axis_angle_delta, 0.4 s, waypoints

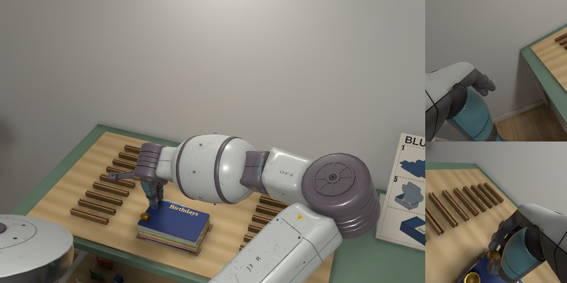R 674 -65 87, -1 0 -100, 97 24 -1, 14, tips 22 40 153, 33 76 154, 9 73 153. L 631 492 243, 0 0 -100, -100 0 0, 119, tips 21 13 152, 30 -130 154, 6 -130 154. Base. Camera -190 -407 985, 78 16 -61, 21 -98 1

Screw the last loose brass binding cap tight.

right position: 0.2 0.0 -0.1; rotation: -0.01 -0.01 -1.00 45.9; gripper: 0.0; thumb: 0.4 2.4 -0.8; index: -0.1 -1.1 -0.4; middle: 0.0 -0.9 -0.4
left position: 0.1 0.1 -0.1; rotation: -0.75 0.58 -0.32 0.1
base: 0.0 0.0 0.0
